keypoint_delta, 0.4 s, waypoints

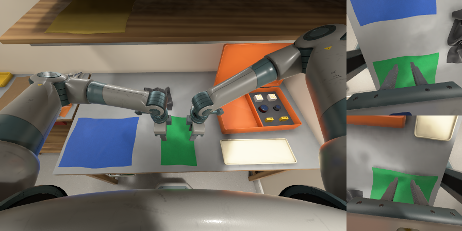R 94 673 304, -6 100 0, 0 0 -100, 44. L -45 671 303, 5 100 -1, 0 1 100, 44. Base. Head 0 58. Camera 1535, 0 85 53, 100 0 0

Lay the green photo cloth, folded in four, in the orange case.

R495545496508501500502501500 L503548503498500501492501501 B500500500 E499500
